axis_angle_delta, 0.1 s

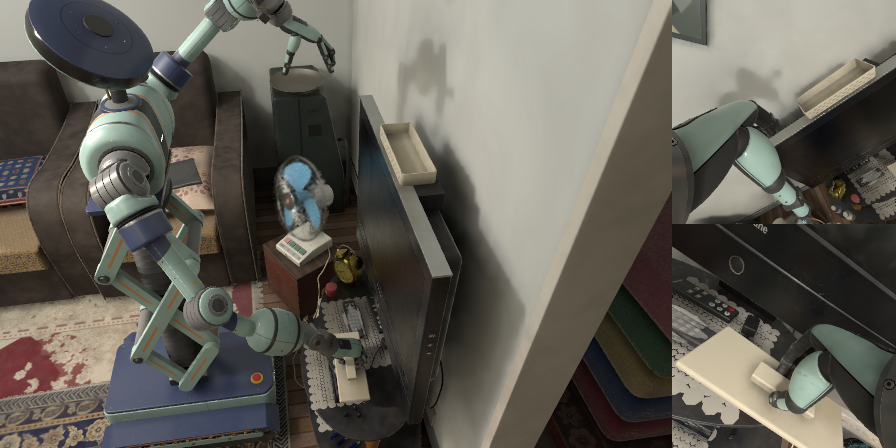R 581 -326 97, 8 6 -99, 100 4 8, 23, tips 16 25 124, 21 64 125, 4 62 125, -12 62 122. L 522 31 880, 0 0 -100, -100 0 0, 96, tips 15 12 123, 21 -106 124, 4 -106 125, -13 -107 122. Camera 415 -1203 1416, 11 75 -65, 99 -15 -1

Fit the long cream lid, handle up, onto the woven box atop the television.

right position: 0.0 0.6 2.5; gripper: 0.8; thumb: -0.1 1.6 -0.4; index: 0.0 -0.7 -0.2; middle: 0.0 -0.7 -0.2; ring: 0.0 -0.2 -0.1
left position: 0.0 0.1 0.0
